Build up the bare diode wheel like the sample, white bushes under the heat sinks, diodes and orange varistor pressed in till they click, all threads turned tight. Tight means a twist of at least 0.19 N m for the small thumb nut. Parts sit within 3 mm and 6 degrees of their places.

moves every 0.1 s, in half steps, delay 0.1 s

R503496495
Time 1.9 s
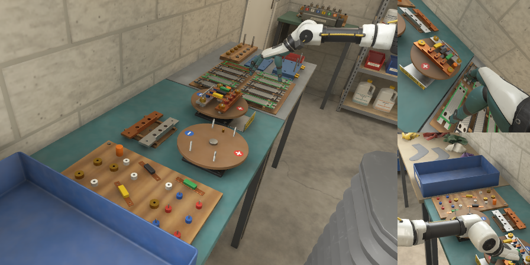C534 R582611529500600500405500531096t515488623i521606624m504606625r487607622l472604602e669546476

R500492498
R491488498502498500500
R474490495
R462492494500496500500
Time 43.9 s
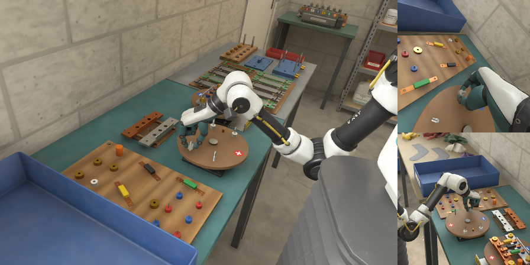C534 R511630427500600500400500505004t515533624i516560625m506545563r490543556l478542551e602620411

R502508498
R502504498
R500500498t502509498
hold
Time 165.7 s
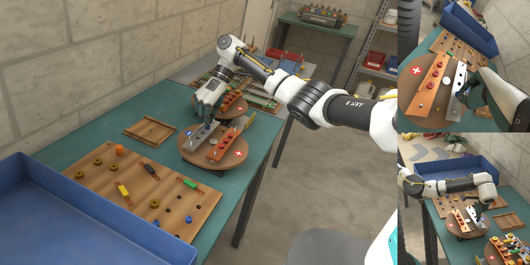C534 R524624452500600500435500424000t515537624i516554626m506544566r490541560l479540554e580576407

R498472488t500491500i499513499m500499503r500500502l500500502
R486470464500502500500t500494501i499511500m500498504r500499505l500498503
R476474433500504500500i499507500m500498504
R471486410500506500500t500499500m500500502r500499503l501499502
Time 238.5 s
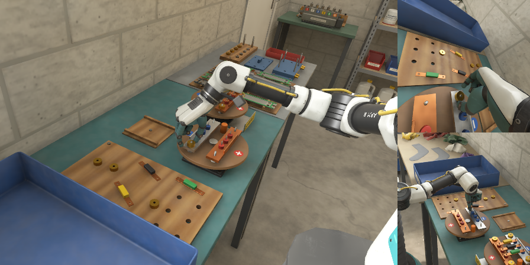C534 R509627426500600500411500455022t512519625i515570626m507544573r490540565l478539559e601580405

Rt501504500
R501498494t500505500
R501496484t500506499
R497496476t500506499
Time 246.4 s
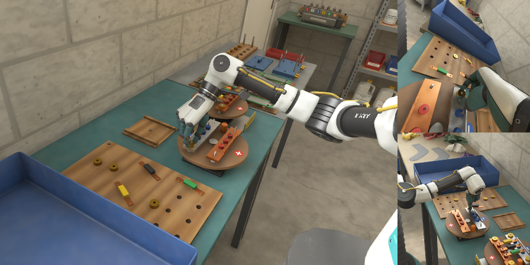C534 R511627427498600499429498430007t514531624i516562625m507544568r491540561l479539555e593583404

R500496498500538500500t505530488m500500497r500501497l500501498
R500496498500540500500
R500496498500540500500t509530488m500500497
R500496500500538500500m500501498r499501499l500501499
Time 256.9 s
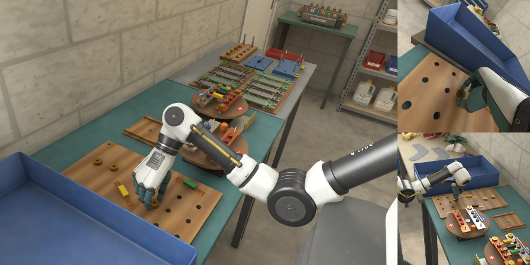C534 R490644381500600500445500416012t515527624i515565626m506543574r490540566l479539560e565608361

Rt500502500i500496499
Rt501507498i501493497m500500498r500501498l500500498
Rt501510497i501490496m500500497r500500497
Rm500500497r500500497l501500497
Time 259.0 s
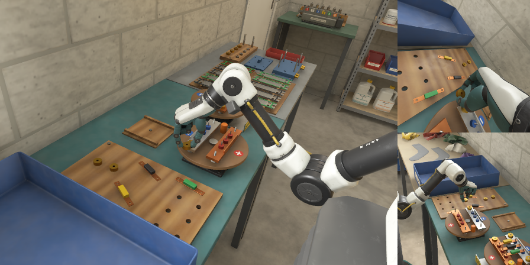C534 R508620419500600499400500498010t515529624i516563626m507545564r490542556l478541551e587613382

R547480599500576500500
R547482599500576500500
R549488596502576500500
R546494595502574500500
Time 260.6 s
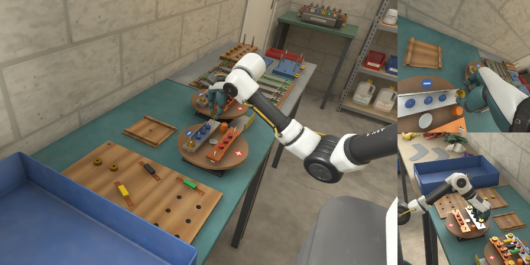C534 R529621462500600500454500589010t517529624i516563626m507545563r490543556l478542551e597608396

R502496498500500500500
hold
hold
Rt500510498
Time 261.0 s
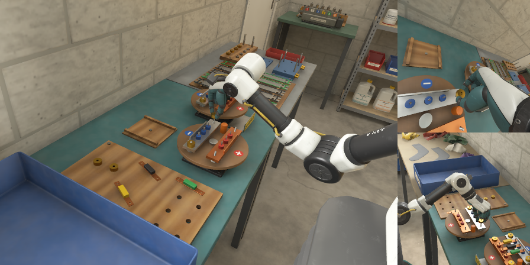C534 R529621462500600500455500589010t517529624i516563626m507545563r490543556l478542551e597608396

hold
R500498498
R500502500
R502504500
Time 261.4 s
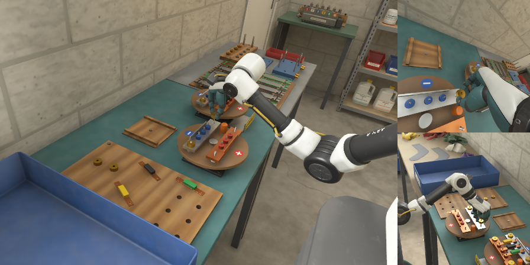C534 R529621462500600500455500589010t516529624i516563626m507545563r490543556l478542551e597608396

R502504500
R502502498
R502502498
R502502498
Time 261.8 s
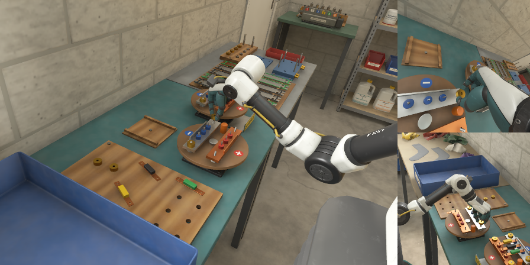C534 R529622462500600500455500589010t516529624i516563626m507545563r490543556l478542551e598608396

R500504498
R499506496
R501510496
R502508498
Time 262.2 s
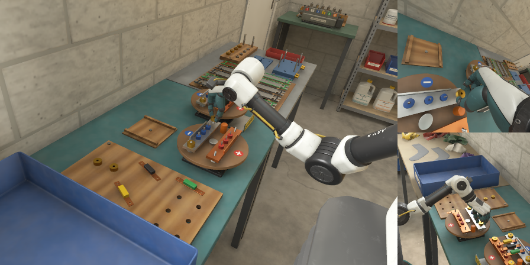C534 R529624462500600500455500589010t516528624i516562626m507545563r490543556l478542551e598609395

R502506498
R502504498
R502502498
hold
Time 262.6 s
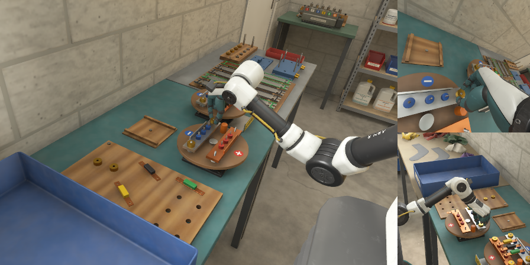C534 R529626462500600500455500589010t516528624i516562626m507545563r490543556l478542551e599609395

hold
Rt501507498i501494498
R498498498t500502500i500499500
R486498501t500498500i500502500
R474498503t500497500i500504500
R469496510t501496500i500507500m500500501r500500501l500500501
R475494517t500498499i499506500m500499505r500500503l501498503
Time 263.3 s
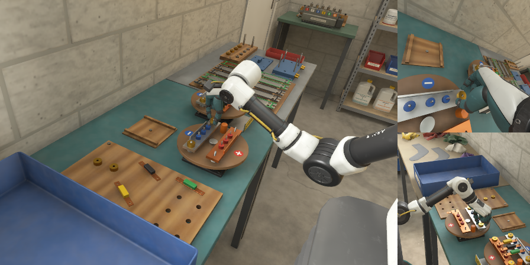C534 R527626463500600500455500589016t515523625i516564626m507545563r490543556l478542551e595609394

R486494523t500501499m500498507r500499503l501497504
R499496523t499505499m500499507r500498506l500499504
R509496523t498508499m500500506r500499504l500500503
R517496521t495509499m500501504r500500504l500500503
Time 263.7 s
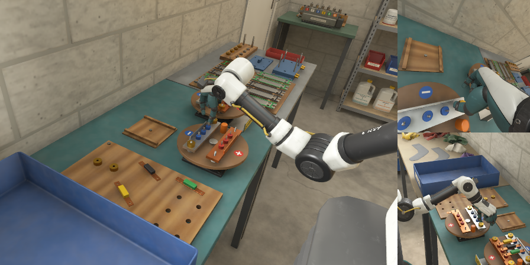C534 R523626466500600500455500589025t518516625i515570626m507543569r490542559l478540554e591607396

R526496515t492509499m500500502r500500502
R530496508t488508499m499500501r500500502
R535496499t487505499r500500502l501500501
R534496489t484498500
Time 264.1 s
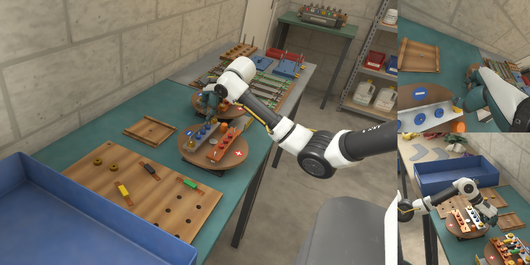C534 R525626469499600500455500589013t527528623i515570626m506543573r490541564l478540558e594606398

R524498477t485492501r500499501
R510498469t489488502l500499501
R494496471t496491502m500500501
R485496477t505497501
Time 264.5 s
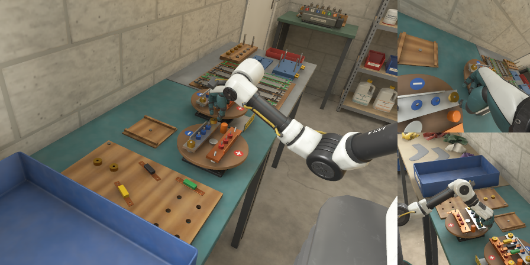C534 R530626467500600500455500589015t508526623i515570626m506543574r490540566l479539559e600608397

R479498486t508500501
R476498495
R477496505t507504500
R480496512
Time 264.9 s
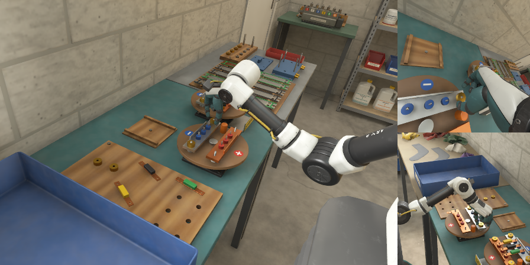C534 R526626463500600500455500589023t511519625i515570626m506543574r490540566l478539559e595609395

R486496519t505509499
R495496524t502510499
R507496525t499510498
R517496521t497508498
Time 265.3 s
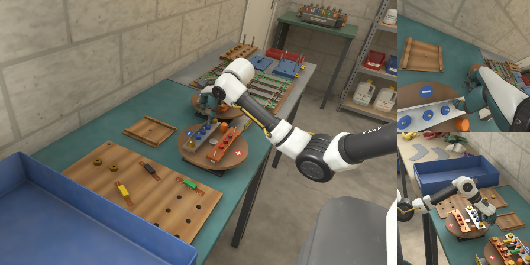C534 R523626466500600500455500589020t520521625i515570626m506543574r490540566l478539559e591607396

R525496513t494505499
R527496505t492501500
R527496494t492497501
R525498485t493494501
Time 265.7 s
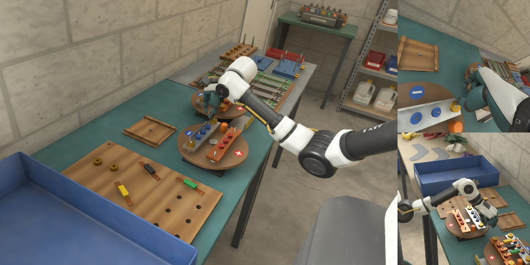C534 R526626470500600500455500589009t519533623i515570626m506543574r490540566l478539559e595606398

R517500476t495491502
R508498472t497488502
R496498472t500488502
R487498476t503489502
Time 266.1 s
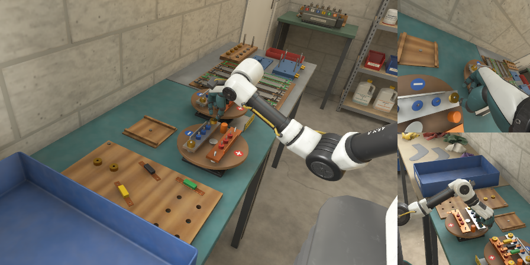C534 R530626467500600501455499589011t510530623i515570626m506543574r490540566l478539559e599608397

R478498482t505492501
R476496491t506497501
R478496503t505500500
R482498512t504503500
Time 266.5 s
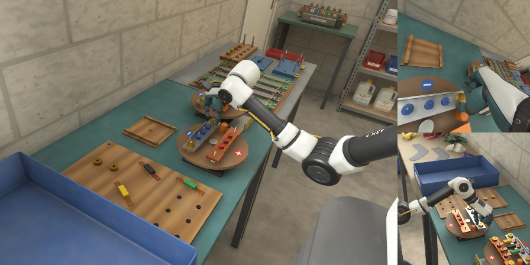C534 R526626463500600500455500589024t513517625i515570626m506543574r490540566l478539559e595609394

R490496519t502504500
R498496521t500507499
R506496521t498508499
R517496521t496510499
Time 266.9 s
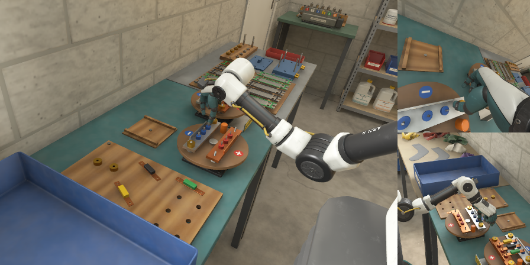C534 R523626467500600500455500589025t520516625i515570626m506543574r490540566l478539559e591607396

R524496516t493510499
R530496508
R534496497t488504499
R530496486t485497500
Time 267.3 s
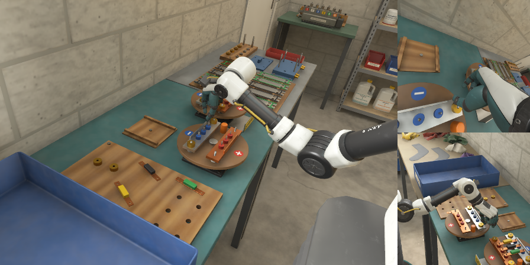C534 R525627470499600500455500589011t524531623i515570626m506543574r490540566l478539559e594606398

R519500474t488493501
R508498472t492489502
R502496479t500493501
R498496492t505496501
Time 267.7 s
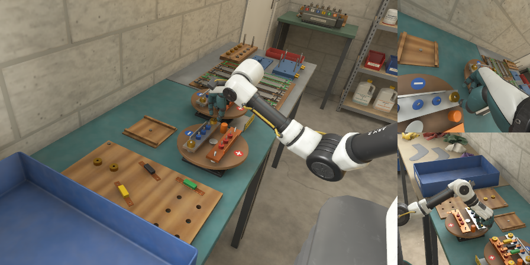C534 R530627466500600500455500589014t508527624i515570626m506543574r490540566l478539559e599608397

Rt506498501
Rt505500500
R499496496t506501500
R494496489
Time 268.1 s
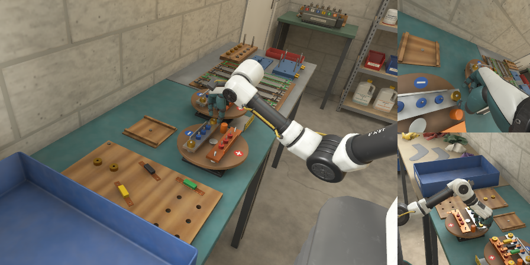C534 R530627466500600500455500589019t512523624i515570626m506543574r490540566l478539559e599608397

R486496482t505501500
R478496484t506502500
R471496490
R472496502t506504500
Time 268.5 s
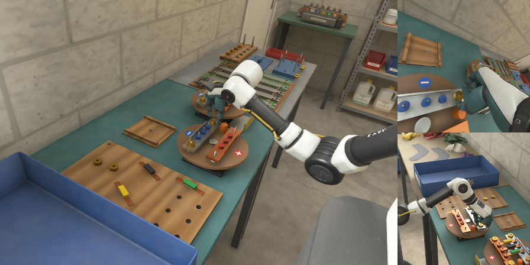C534 R528627464500600500454500589021t513521625i515570626m506543574r490540566l478539559e597609395

R478498513t504506499
R488498521t502507499
R498498521t499505499
R508494521t497504500
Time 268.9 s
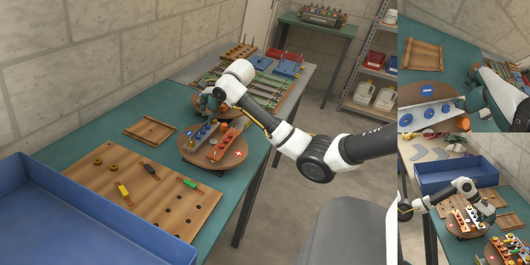C534 R523627466500600500455500589018t521523624i515570626m506543574r490540566l478539559e592607395

R516496517t495502500
R523496512t493501500
R527498501t491498500
R527498490t492495501
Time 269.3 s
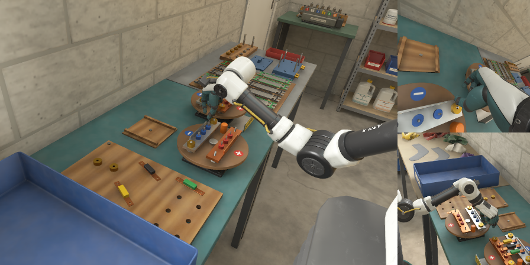C534 R525627470500600500455500589011t520530624i515570626m506543574r490540566l478539559e593606398

R523500483t493492501
R515498474t495489502
R506498470t498488502
R496498470t501490501
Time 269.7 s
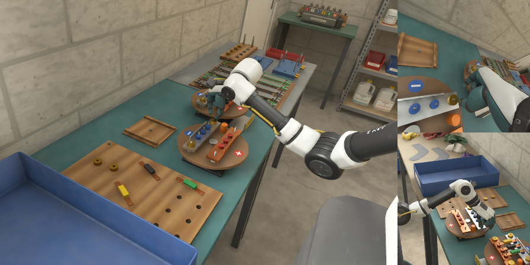C534 R530626468500600501455499589012t511529623i515570626m506543574r490540566l478539559e599607398

R487496476t503494500
R481498486t504498500
R476498493t504503500
R478496503t503505500
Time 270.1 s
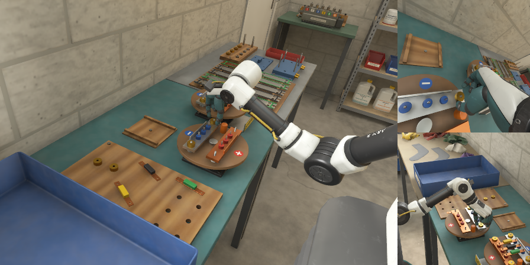C534 R527627464500600500455500589024t512518625i515570626m506543574r490540566l478539559e597609395

R482496510t503507500
R490496519t502508500
R497496523t501510499
R507496525t498511498
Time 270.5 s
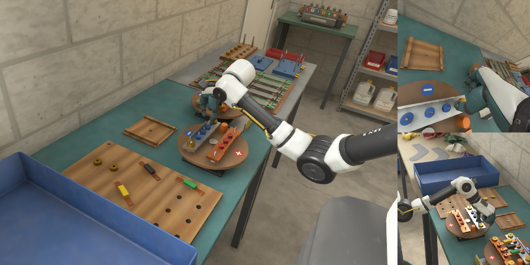C534 R523627465500600500455500589024t518517625i515570626m506543574r490540566l478539559e592607395

R515496523t496510498
R526496515t492508498
R530496506t489504499
R529496494t490499500
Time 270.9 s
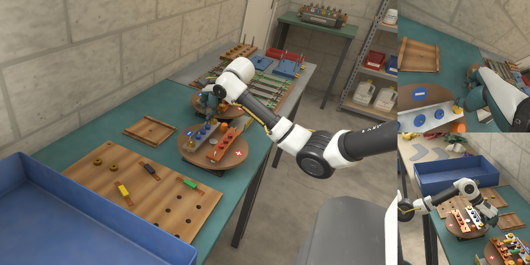C534 R525627470500600500455500589011t521530623i515570626m506543574r490540566l478539559e593606398

R525498483t493495501
R514496477t498494501
R505496474t501493502
R495498475t503495501
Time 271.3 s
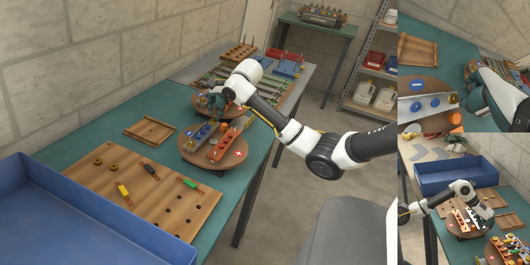C534 R530627468500600500455500589013t511529623i515570626m506543574r490540566l478539559e599607398

R487498478t504494501
R489496484t506495501
Rt508498501
R497496496t507501500
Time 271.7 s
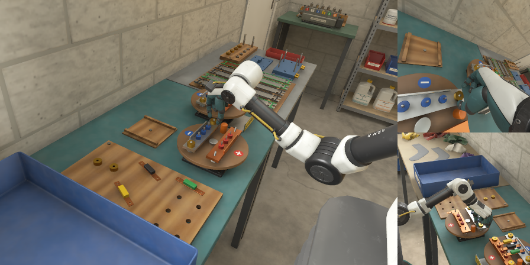C534 R529627464500600500454500589021t511521624i515570626m506543574r490540566l478539559e598609395

Rt504503500
hold
Rt501504500
R502496500
Rt500505499
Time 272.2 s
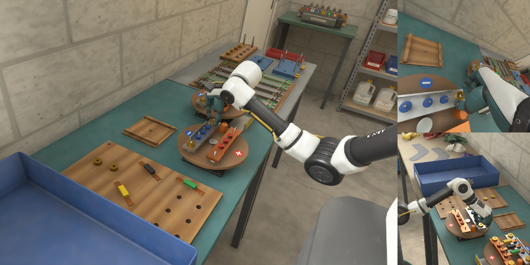C534 R528627464500600500455500589021t517521625i515570626m506543574r490540566l478539559e598609395

Rt499505499
Rt499506499
R500496500t498506499
hold
R496496499t498507499
R485496499
R478496503t498508498
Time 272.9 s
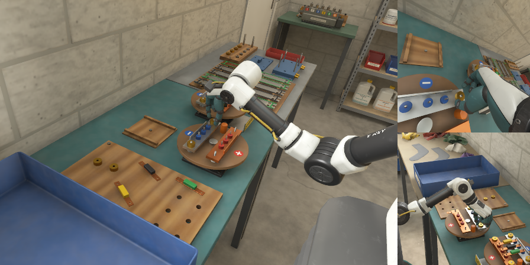C534 R528627464500600500455500589020t516521625i515570626m506543574r490540566l478539559e597609395

R477496509
R481496516t501512498
R486496523t501514498
R498496529t499517497
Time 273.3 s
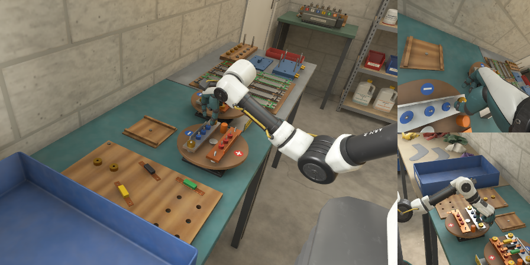C534 R524627465500600500455500589024t517517625i515570626m506543574r490540566l478539559e593608395

R510496529t496515497
R522496520t494509498
R526496507t497499501
R525496495t500492502
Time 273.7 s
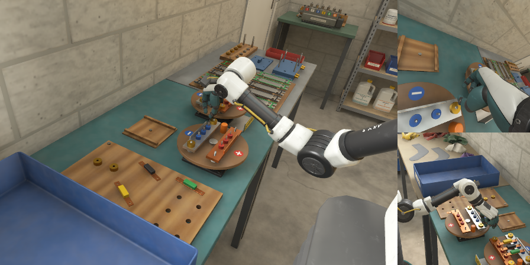C534 R526627471500600500455500589008t515534622i515570626m506543574r490540566l478539559e593606398

R521494485t501491502
R516496478
R511498473t501492501
R502498469t502491502
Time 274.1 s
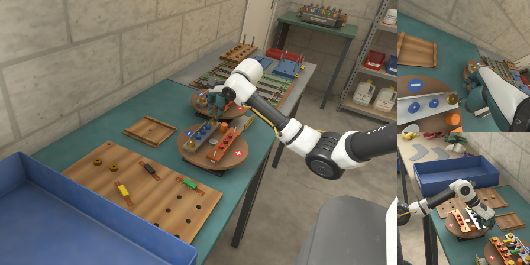C534 R530627468500600501455499589012t514530623i515570626m506543574r490540566l478539559e599607398

R490498469t502491502
R479498478t504493501
R473496487
R473498497t503500500
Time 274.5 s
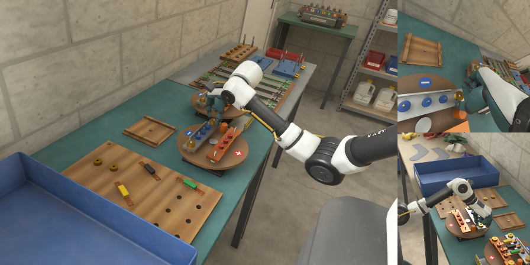C534 R528627464500600500454500589023t515519625i515570626m506543574r490540566l478539559e598609395

R477498507t502502500
R485496515t500504500
R492494522t499506499
R503496524t497507499
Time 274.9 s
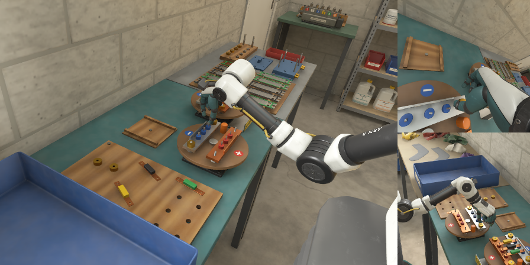C534 R523627466500600500455500589023t519518625i515570626m506543574r490540566l478539559e592608395

R513496524t495508499
R516496519t493508499
Rt489509498
R512496508t488510498
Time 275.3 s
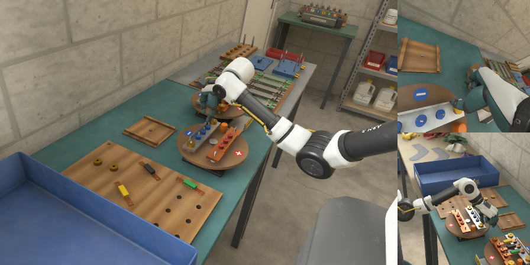C534 R524627469499600500455500589022t526519625i515570626m506543574r490540566l478539559e592606397

Rt486510498
Rt485509498
Rt483509498
Rt481509498
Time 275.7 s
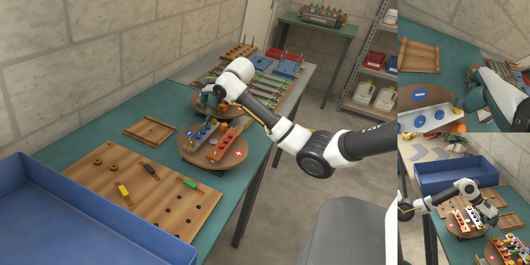C534 R524627469499600499455500589019t526522624i515570626m506543574r490540566l478539559e592606397

Rt480509498
Rt478509497
Rt476509496
Rt475509496
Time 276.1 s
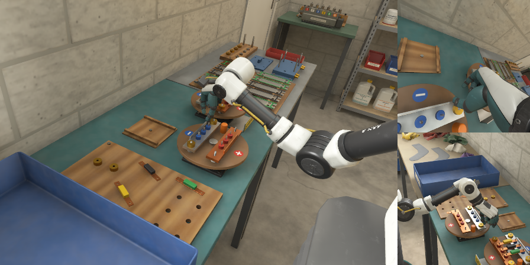C534 R523627469499600499455500589017t524524624i515570626m506543574r490540566l478539559e592606397

R509494502t486503499i500498500
R496494493t485503499
R489490486t484503499i500499500
R494486489t484502498
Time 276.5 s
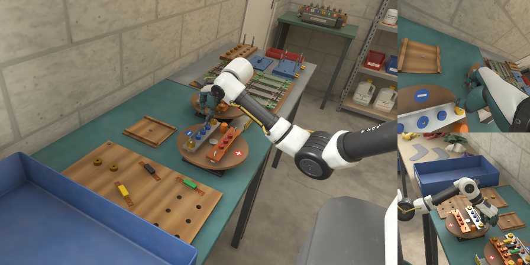C534 R522627468499600500455500590015t518526624i515569626m506543574r490540566l478539559e591606397

R501478494502496500500
R503476493500490500500t494498499
R504474491500474500500t505497501
R512476487500448500500t510497502
